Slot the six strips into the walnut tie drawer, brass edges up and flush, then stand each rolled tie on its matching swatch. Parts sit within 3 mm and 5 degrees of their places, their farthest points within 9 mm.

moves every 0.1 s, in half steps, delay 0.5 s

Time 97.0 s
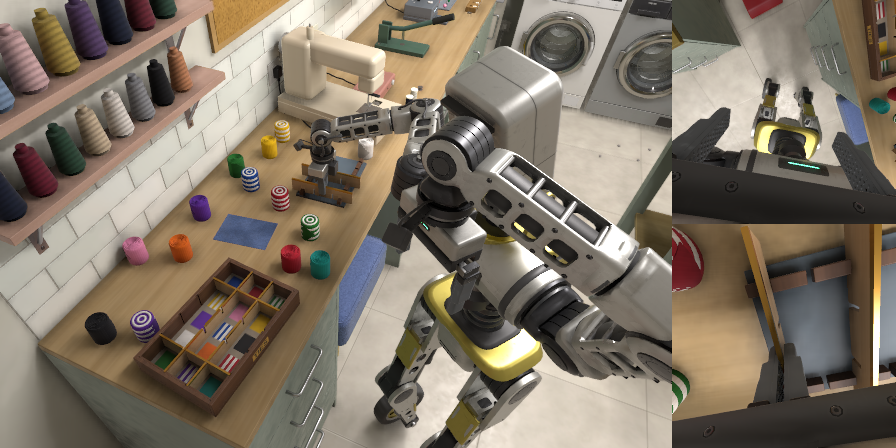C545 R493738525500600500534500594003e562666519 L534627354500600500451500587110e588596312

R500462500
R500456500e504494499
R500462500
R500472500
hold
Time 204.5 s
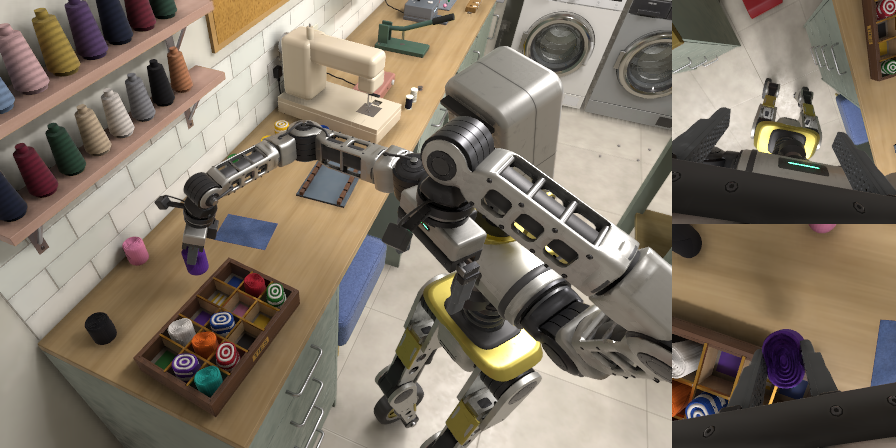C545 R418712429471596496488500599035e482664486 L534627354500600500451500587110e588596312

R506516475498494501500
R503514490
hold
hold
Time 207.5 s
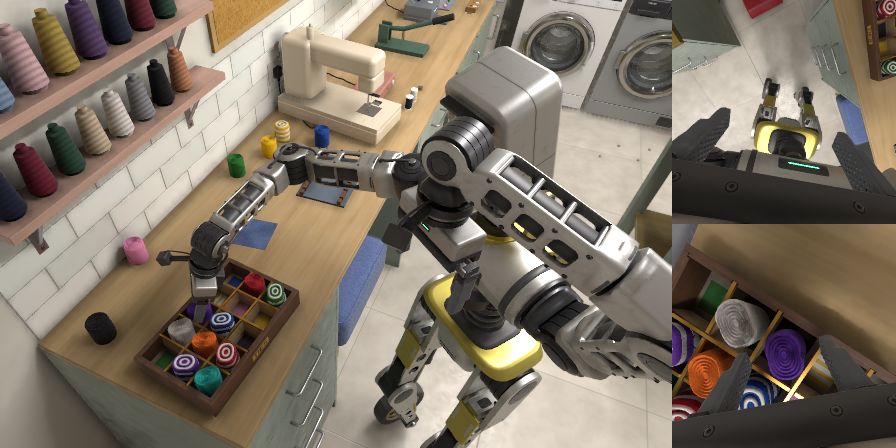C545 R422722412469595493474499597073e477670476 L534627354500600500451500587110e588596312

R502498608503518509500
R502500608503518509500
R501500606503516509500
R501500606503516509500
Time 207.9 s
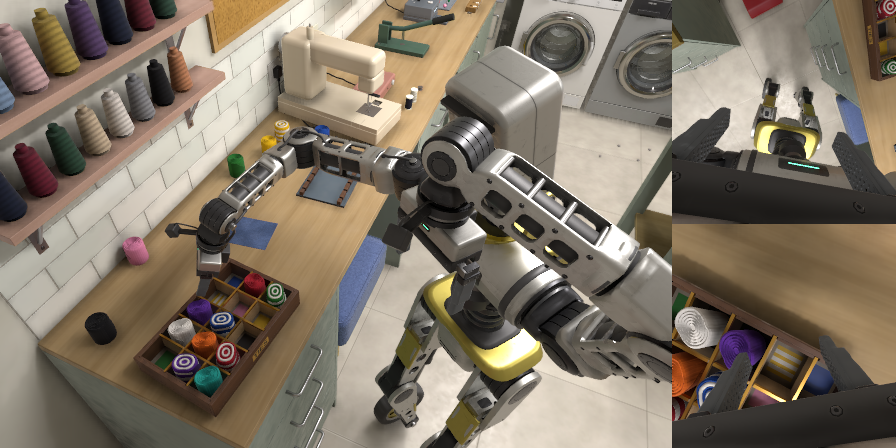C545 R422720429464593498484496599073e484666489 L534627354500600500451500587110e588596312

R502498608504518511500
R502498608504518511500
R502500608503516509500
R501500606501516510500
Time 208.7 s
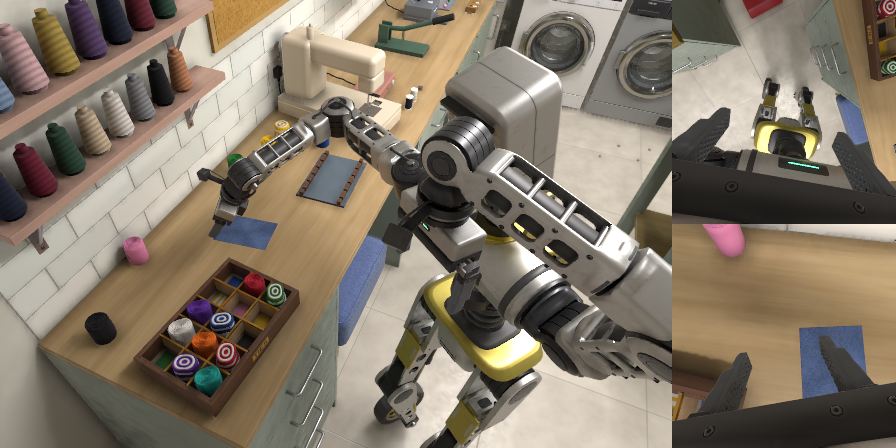C545 R423719477452587514511490599073e507659511 L535627354500600500451500587110e588596312

R502498608501516515500
R501500606500514513500e531492510
R501498606500514513500e529498509
R501498606501514515500
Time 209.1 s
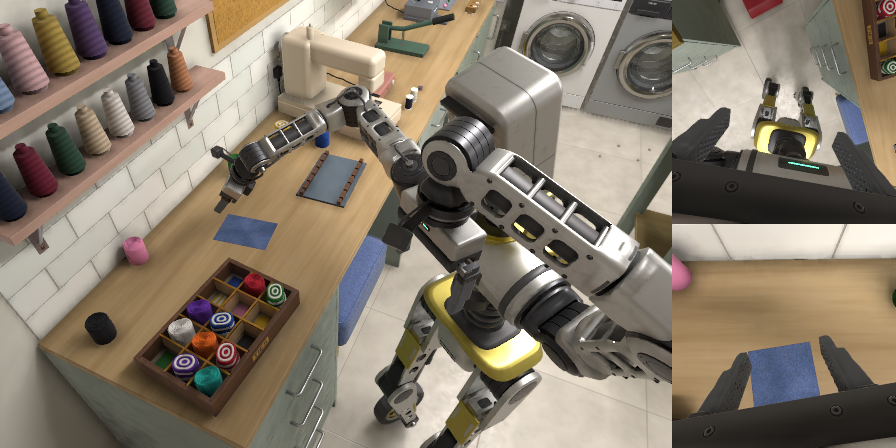C545 R424718503446581522526491596073e517655516 L534627354500600500451500587110e588596312

R503498605501514515500
R503498601501514515500
R502498590500512513500
R501502576500510511500
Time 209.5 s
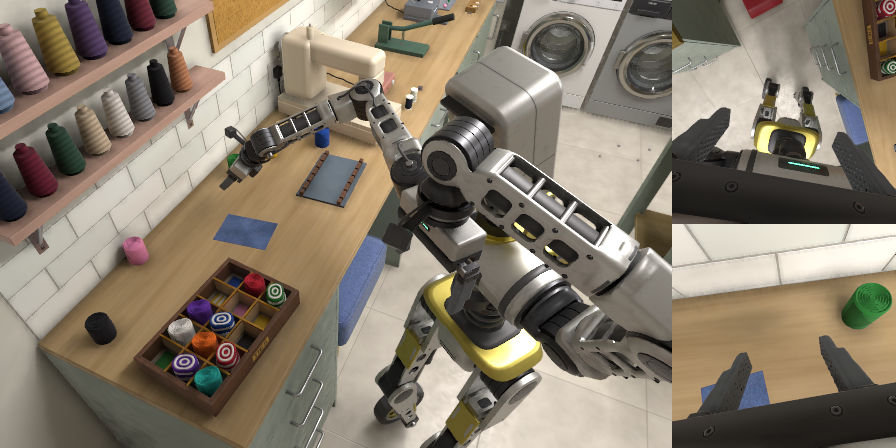C545 R424718526440575528537494593073e524653518 L535627354500600500451500587110e588595312

R500512549500506506500
R500518523499504504500
R500512506
R501504502
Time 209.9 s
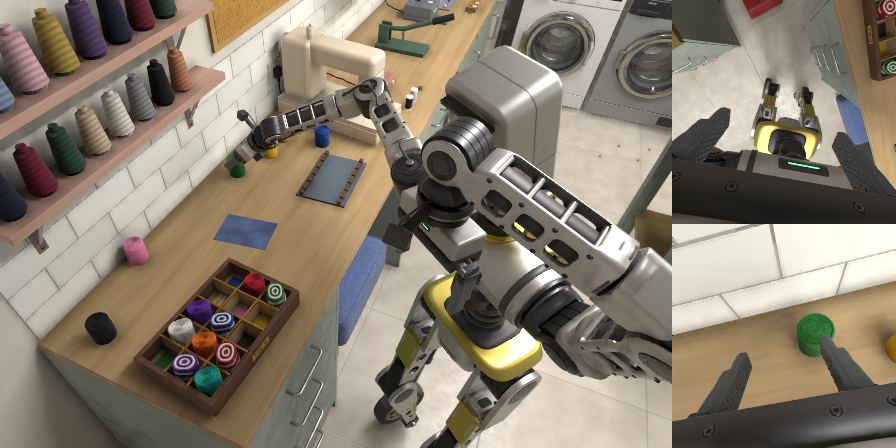C545 R425718547436569534546499589073e526652519 L535627354500600500451500587110e588595312

hold
hold
R493512505
R486528509
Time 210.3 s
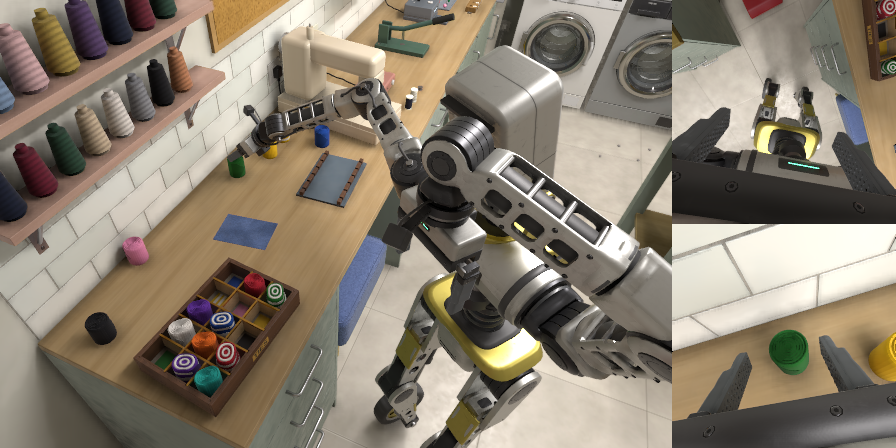C545 R425721552435567536548500588073e524653518 L534627354500600500451500587110e588595312

R479542512
R477548512
R481542511
R486528509
R493514505
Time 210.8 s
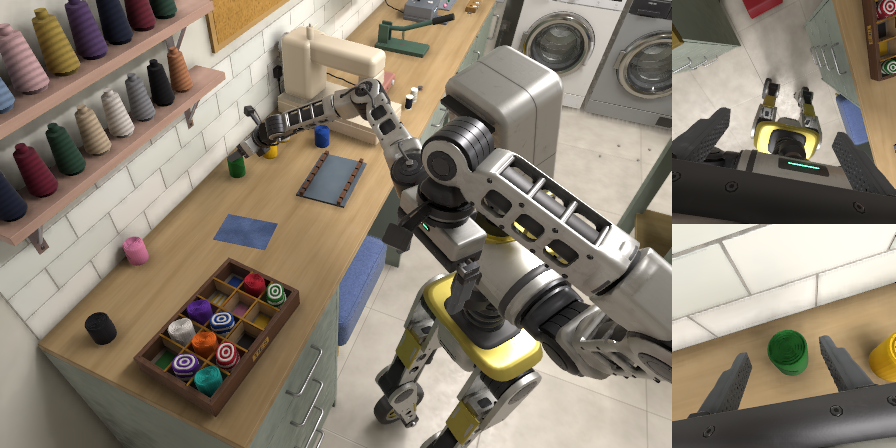C545 R423723553435567536548500588073e521654518 L535627354500600500451500587110e588595312

hold
R500500500
hold
R500500500500500500464
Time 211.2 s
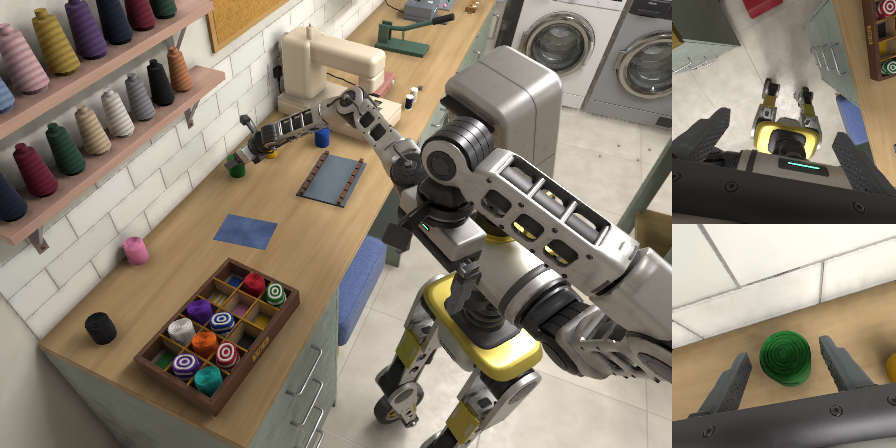C545 R419732555435567536548500588073e513658514 L534627354500600500451500587110e588595312

R500500500500498500500
R500500500500496500500
R501500502500496500497
hold
R500500500
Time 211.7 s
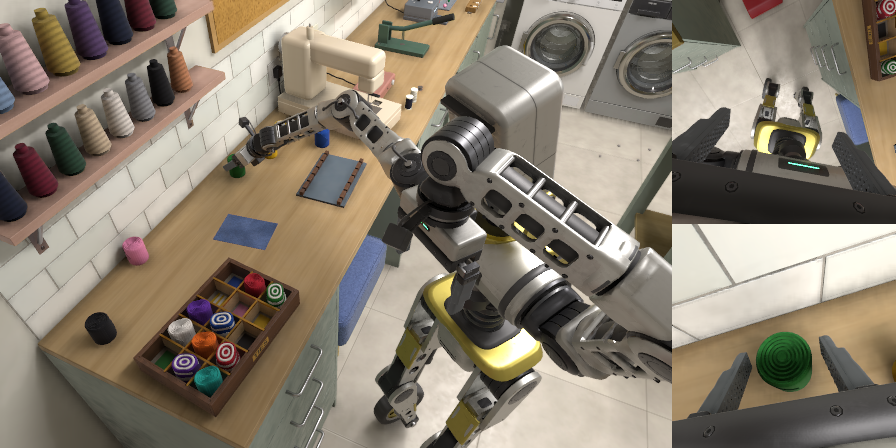C545 R419733556435567536548500588061e512658514 L535627354500600500451500587110e588595312

hold
hold
hold
R500500500500500500503
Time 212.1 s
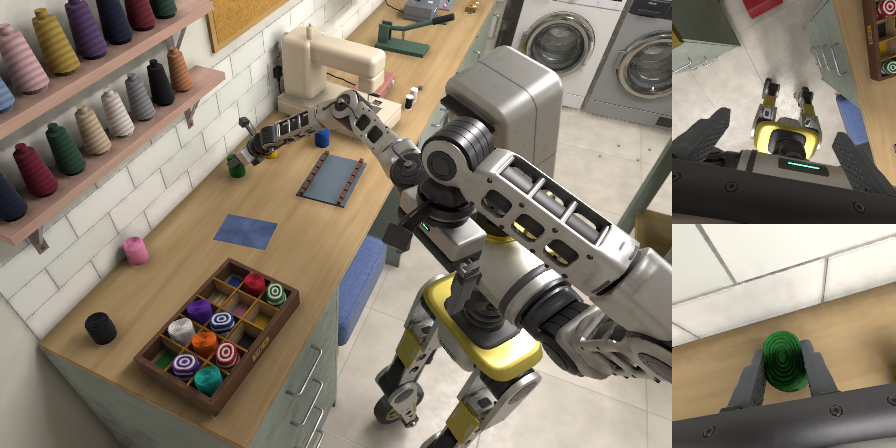C545 R419733556434567534546500589035e512658514 L535627354500600500451500587110e588595312

hold
R500502500500500500497
hold
hold
hold
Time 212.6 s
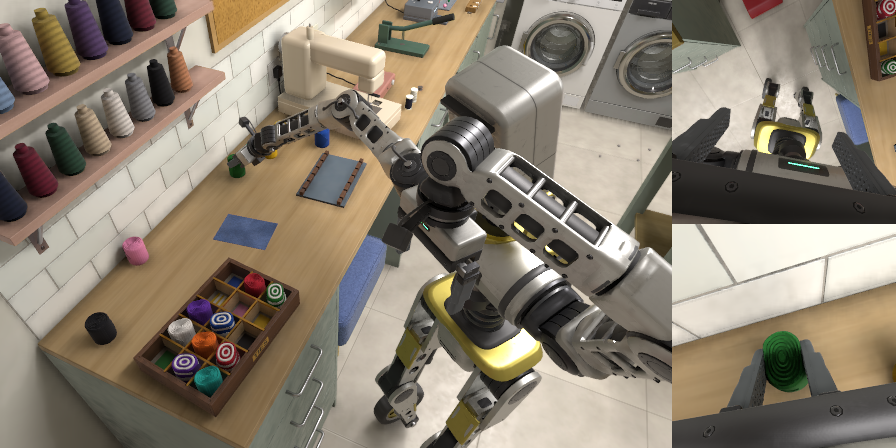C545 R419733556434567534546500589038e512658514 L535627354500600500451500587110e588595312

hold
hold
R500484500
R501466496
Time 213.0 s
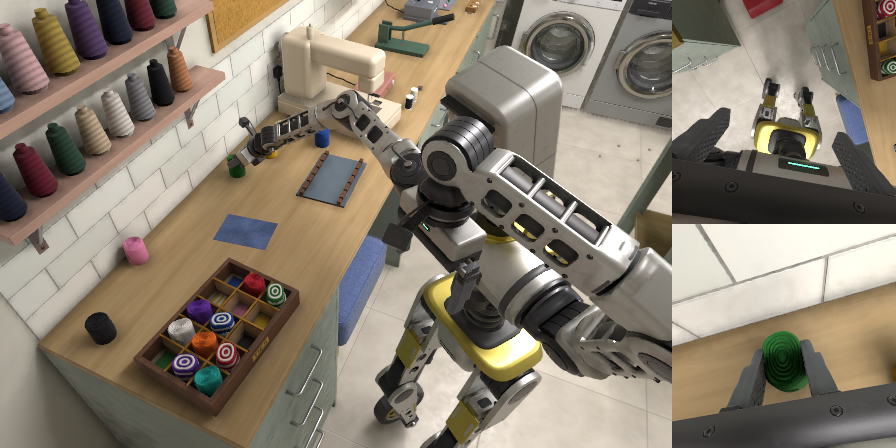C545 R419733556434567534546500589035e512658514 L535627354500600500451500587110e588595312

R500456475
R497458448
R493470420
R491482401e513502506
R490486393e505508502
R491488391500502500500
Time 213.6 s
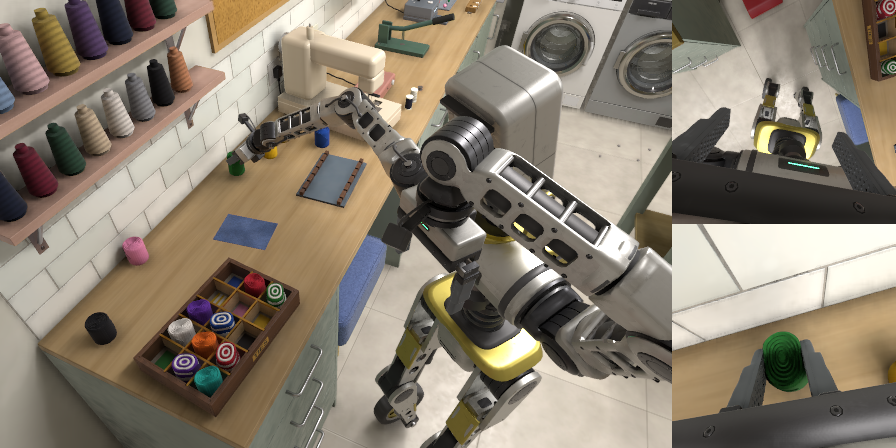C545 R419727554434567534546500589035e516656516 L535627354500600500451500587110e588595312

R493490390
R491490391
R491490391
R491490389
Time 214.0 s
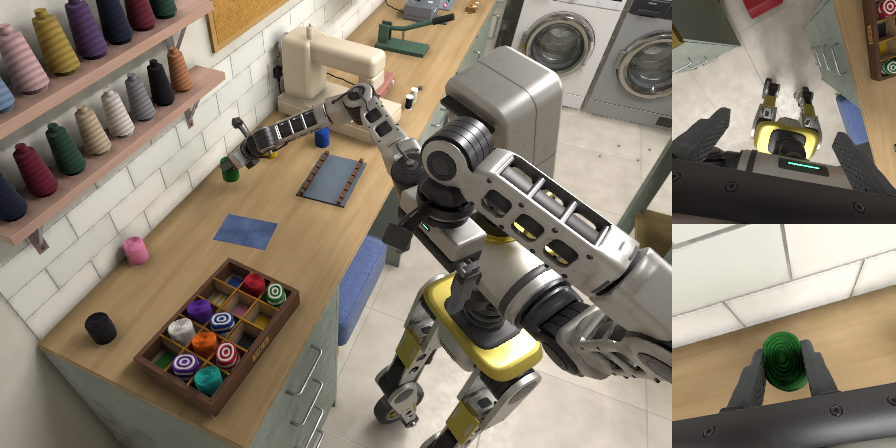C545 R417722534434567534546500589035e519656517 L534627354500600500451500587110e588596312

R491490391
R491490391500500500500
R493490390
R493490390
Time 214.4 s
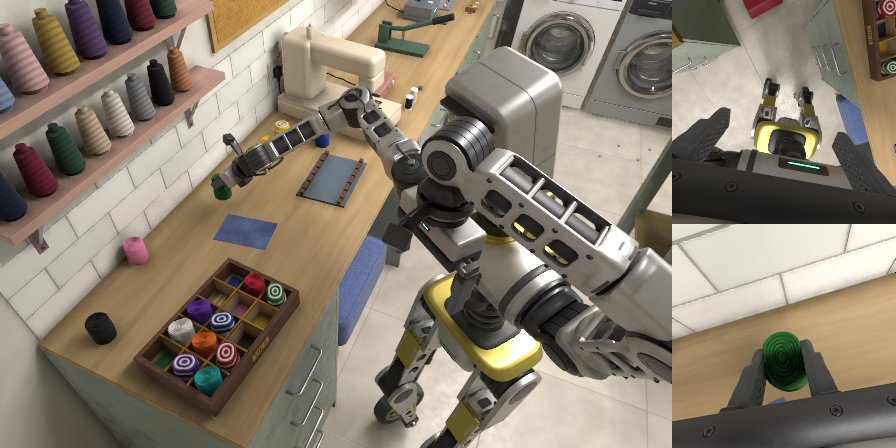C545 R415719506434567535547500588035e514657515 L534627354500600500451500587110e588596312

R491490391
R491490391e440512449
R492490393e439508441
R492490393e441510434
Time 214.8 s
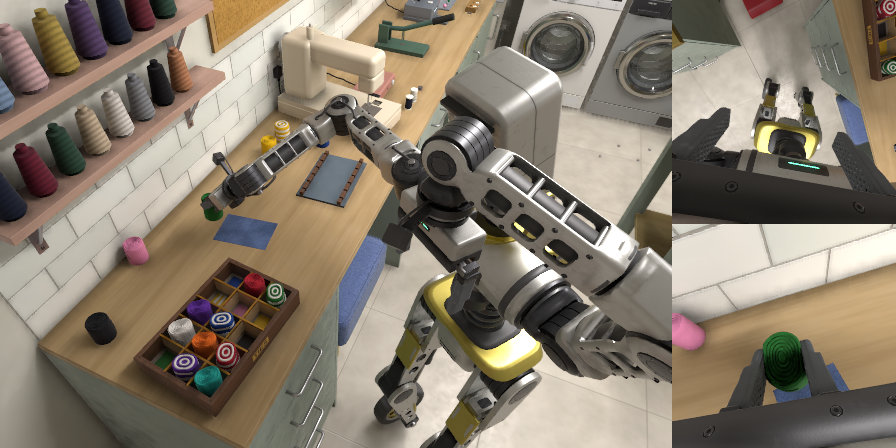C545 R413717482435567535547500588035e504661509 L534627354500600500451500587110e588596312

R493490390500502500500e443510427
R493490390
R493490390
R493490390
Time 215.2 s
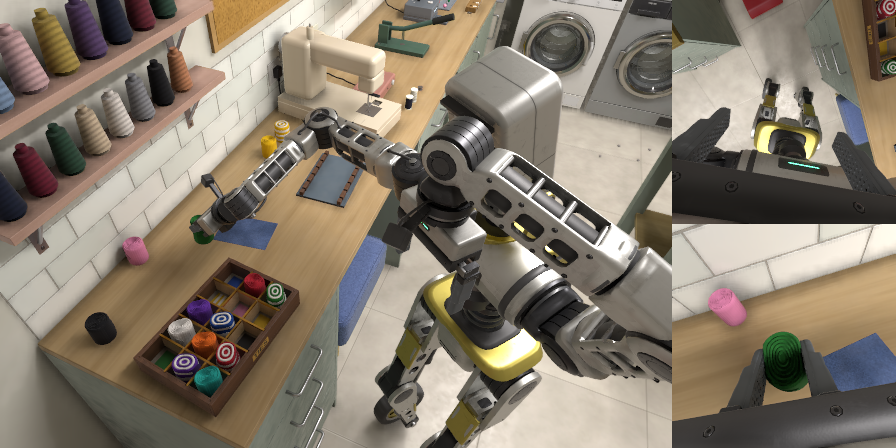C545 R412715458435567535547500588035e491664498 L535627354500600500451500587110e588596312

R491490391
R491488391
R493488390
R494490392e483496396
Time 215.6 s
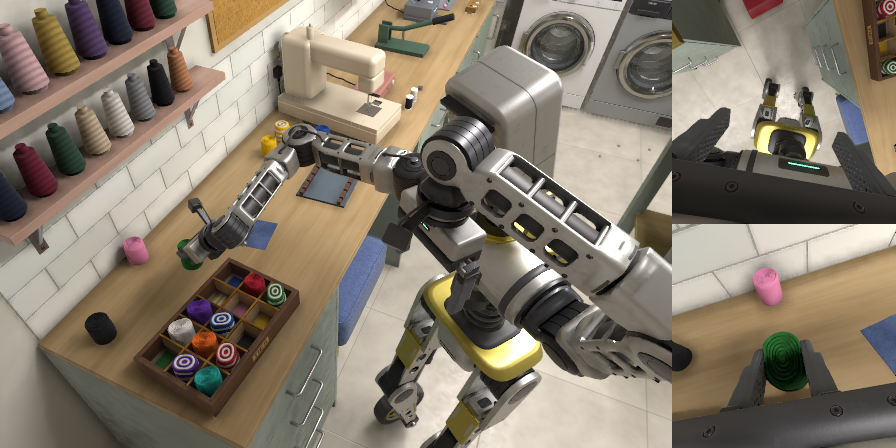C545 R410713437435567536548500588035e479666481 L534627354500600500451500587110e588595312

R494490392
R492490393
R493492403
R495494419
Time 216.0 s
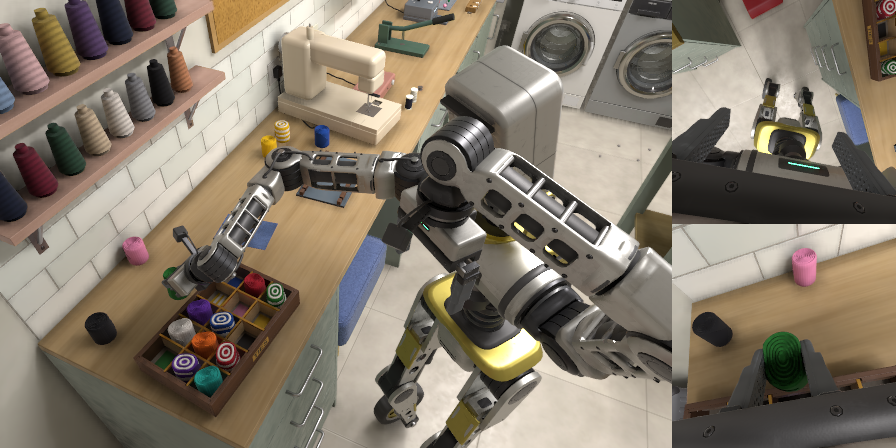C545 R408711413435567536548500588035e472667460 L534627354500600500451500587110e588595312

R497506448
R499516473
R499514490
hold
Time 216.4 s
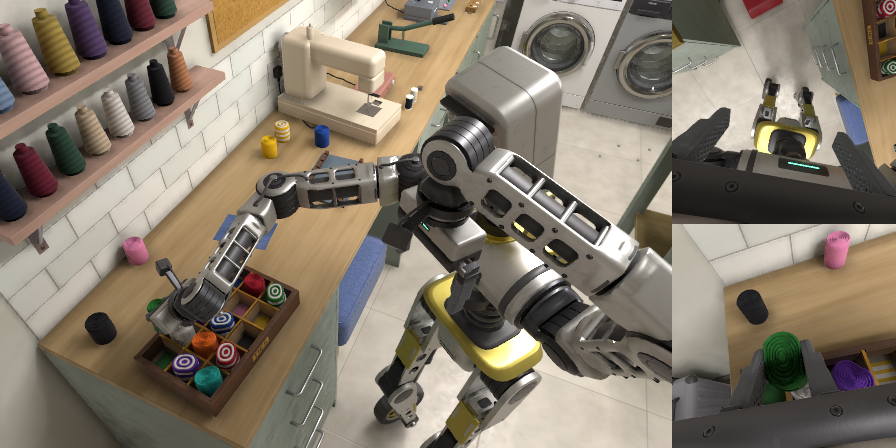C545 R407709390435567536548499588035e471667436 L534627354500600500451500587110e588596312

hold
hold
R501514502
R500528500
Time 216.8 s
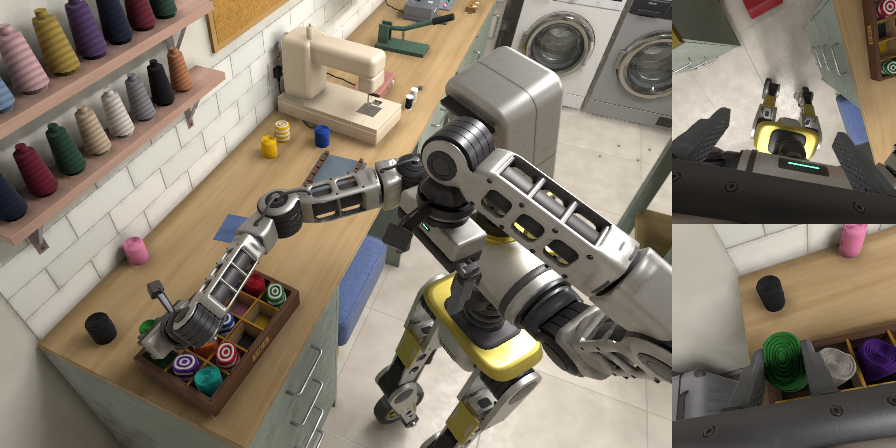C545 R406711383435567536548500588035e473667427 L534627354500600500451500587110e588596312

R500540500
R500544500
R500548500
R500546500
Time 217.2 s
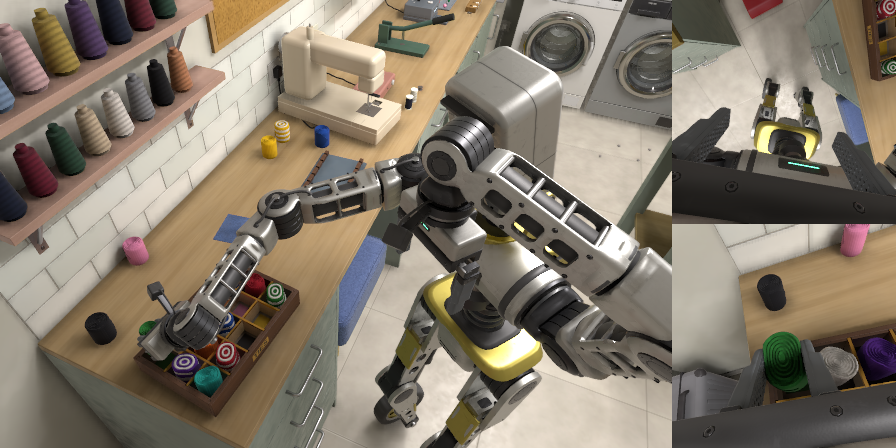C545 R406713383435567536548500588035e474668428 L535627354500600500451500587110e588596312

R502540499
R500528500
R500514500
hold
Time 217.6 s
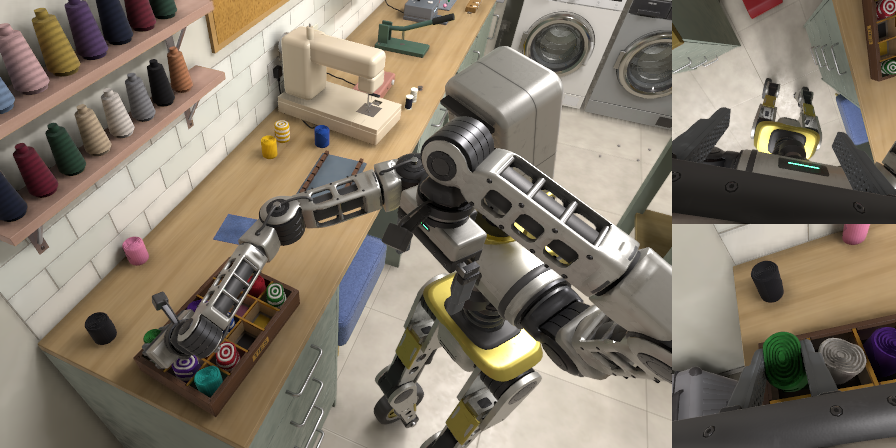C545 R406721383435567536548500588035e475673426 L534627354500600500451500587110e588596312

hold
hold
hold
hold
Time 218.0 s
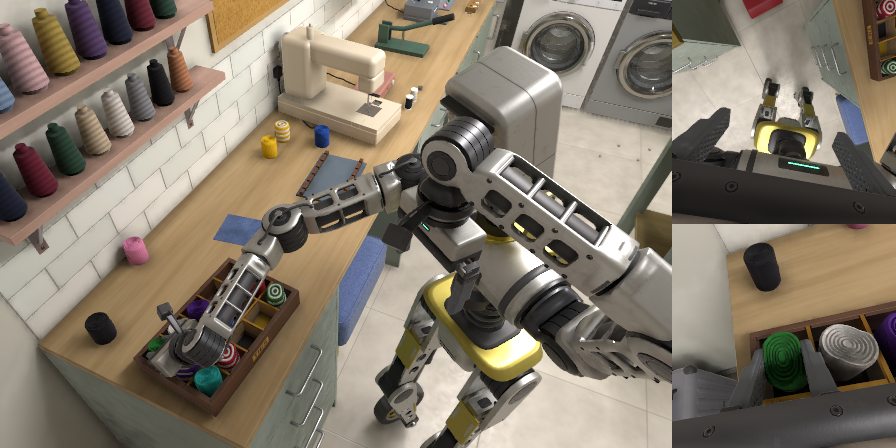C545 R406728383435567536548500588035e476676425 L534627354500600500451500587110e588596312

R498498501
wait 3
R500500500500500500512
hold
hold
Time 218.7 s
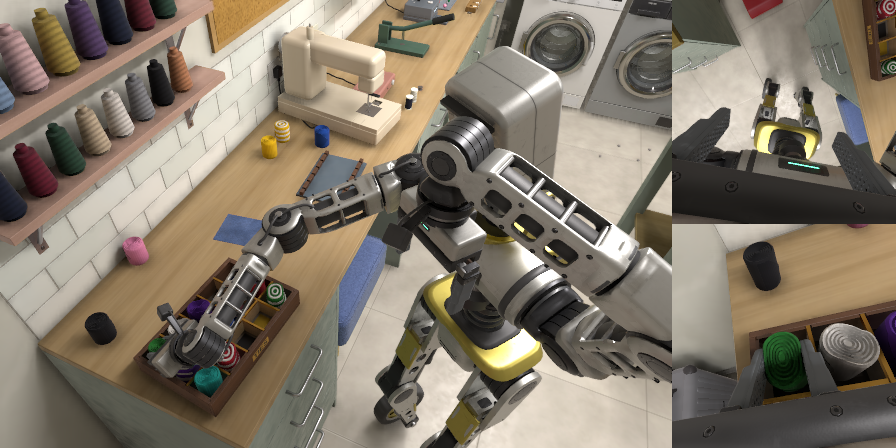C545 R406728383435567536548500588035e476676425 L534627354500600500451500587110e588596312

hold
hold
hold
R500482500
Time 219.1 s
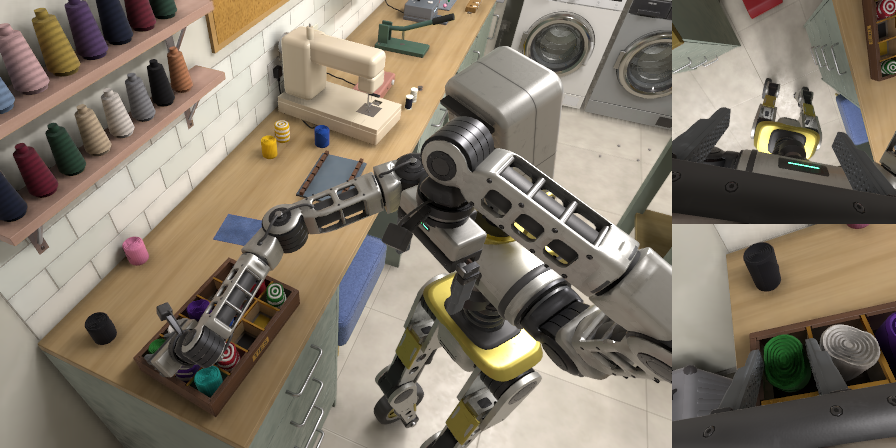C545 R406728383435567536548500588047e476676425 L535627354500600500451500587110e588596312

R501466504
R510458524498504501500
R520462550497506499500
R528476579497508497500
R536492597496510495500
R541500606494510496500
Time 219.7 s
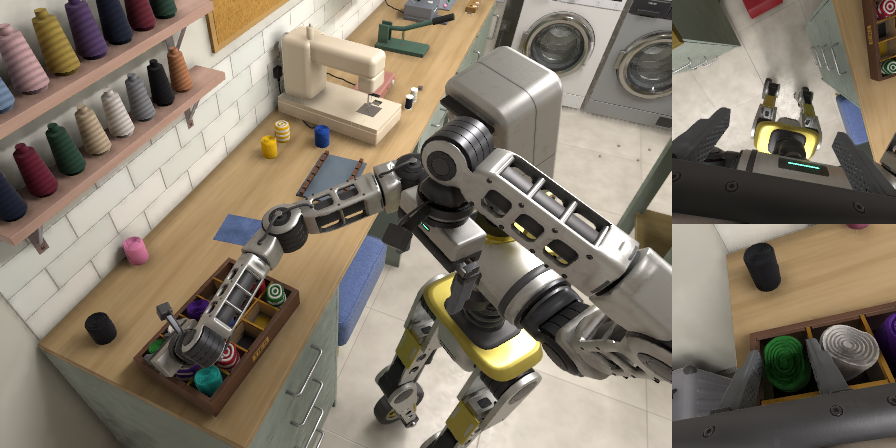C545 R406725383435567535548500588047e475674426 L534627354500600500451500587110e588596312

R542502608494510496500
R542502608496512495500
R541502606496512495500
R541502606496510495500
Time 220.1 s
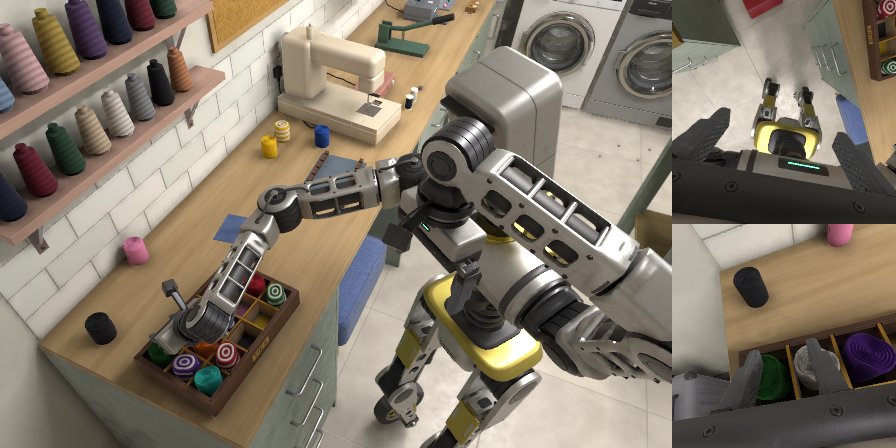C545 R411718395437569537552501586047e471671445 L535627354500600500451500587110e588596312

R542502608496512495500
R541502606497512497500e544482595
R541500606497512497500e548476589
R541500606496512495500
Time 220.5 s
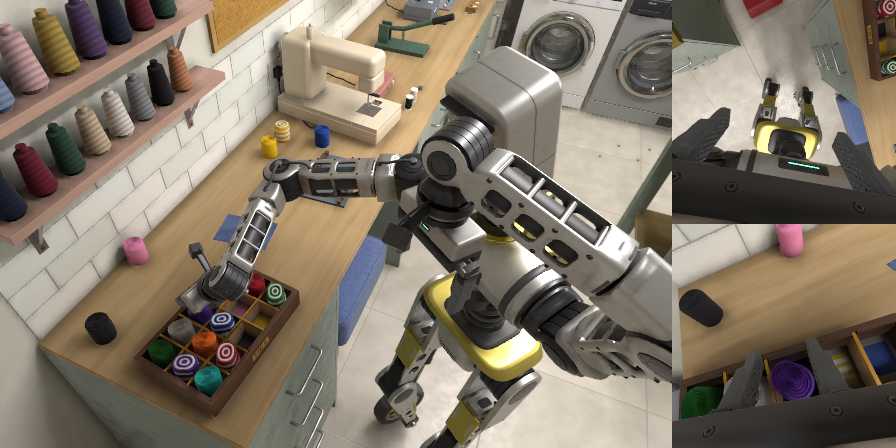C545 R420718418442572538558503581047e474671468 L534627354500600500451500587110e588596312

R541500604496510495500
R541500604497510497500
R541500606497512497500
R541500604497512497500
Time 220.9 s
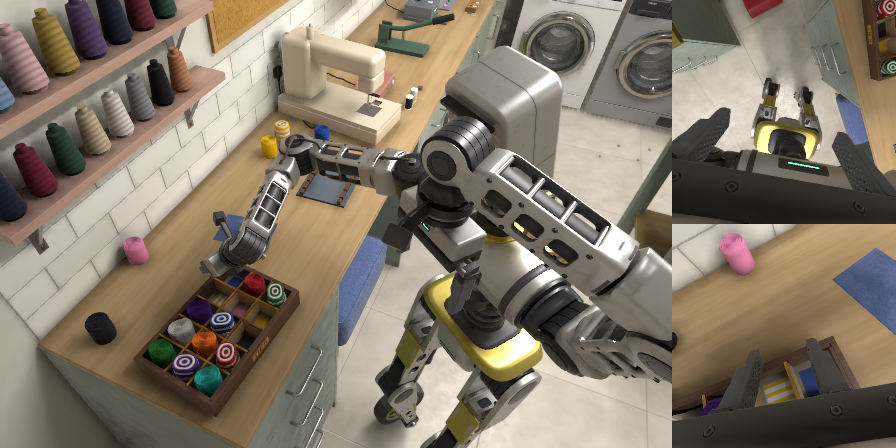C545 R430718444448575541565504576047e484667489 L534627354500600500451500587110e588595312

R541500604497512497500
R541500604499512496500
R541500604499510496500
R541500604497510497500
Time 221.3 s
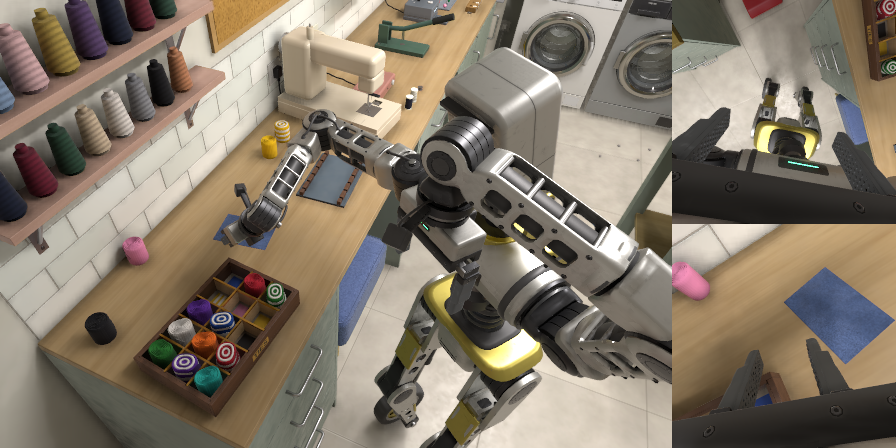C545 R439718465452577542570505571047e500662506 L534627354500600500451500587110e588596312

R541498604497512497500
R541498606499512496500
R541500606499512496500e578480511
R541500604497512497500
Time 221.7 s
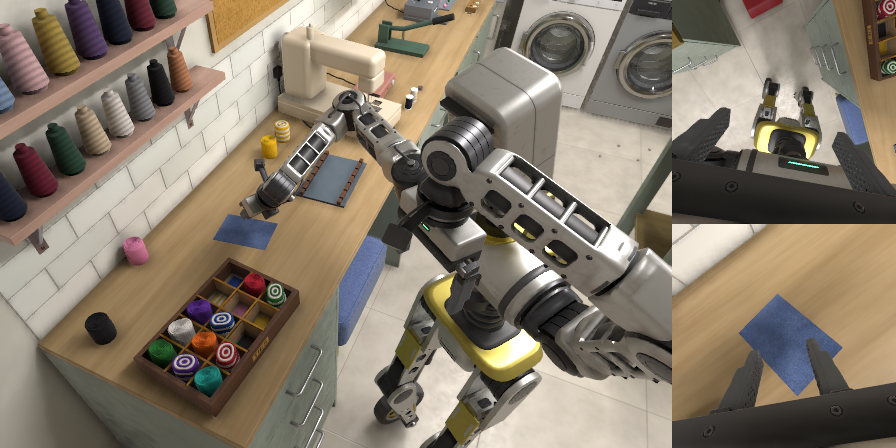C545 R449718491458579545577504564047e519655517 L534627354500600500451500587110e588596312

R541500604497512497500
R541500604499510498500
R541498604499510498500
R543498604499512496500e541494496
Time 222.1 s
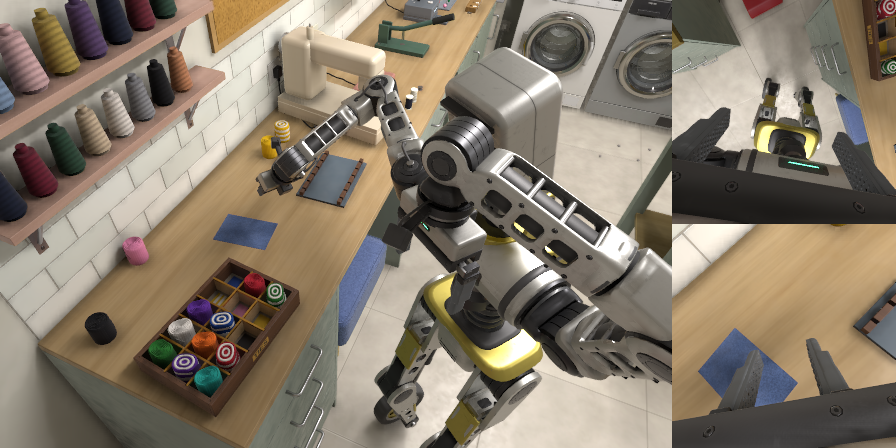C545 R458718514464581547582504557047e537649521 L535627354500600500451500587110e588596312

R543500604499512496500
R541500604499512498500
R541498604499512498500
R541498604499512498500
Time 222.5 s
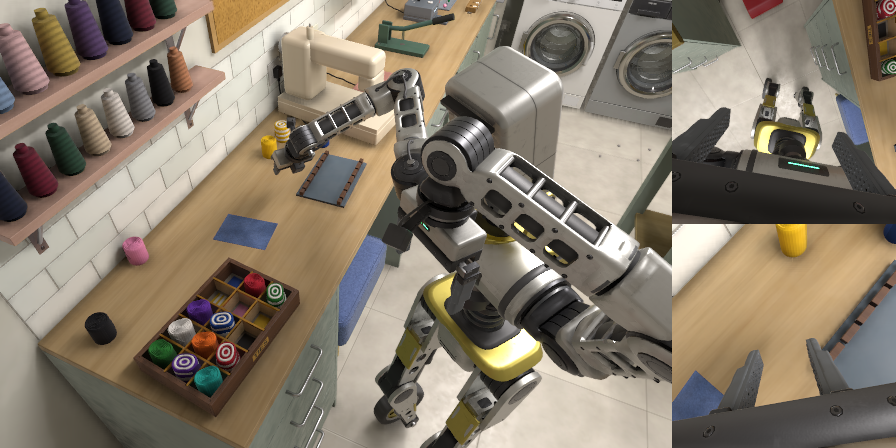C545 R467718537469582548587504550047e550645520 L535627354500600500451500587110e588596312

R543498604501512497500
R543498604501512497500e499514503
R540498601499510498500e493522505
R536500591499510498500e487522505
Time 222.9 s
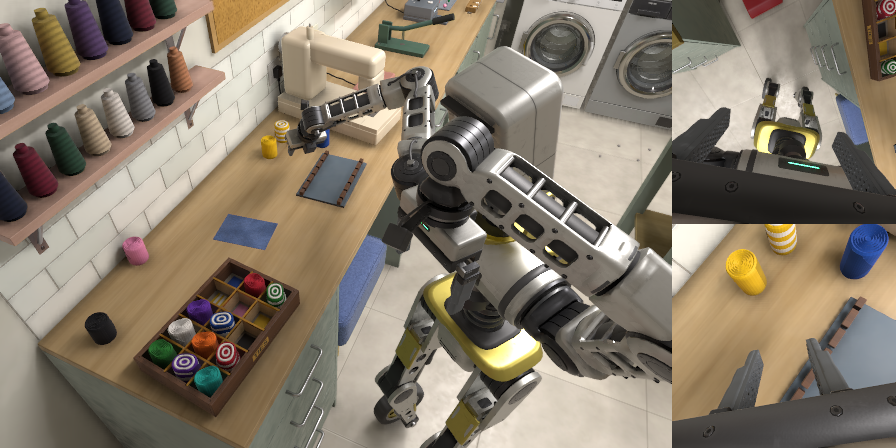C545 R475718557475583549591502542047e555645519 L535627354500600500451500587110e588596312

R529502577501508497500e480520505
R520512550502506499500e483522506
R509518526
R504514511
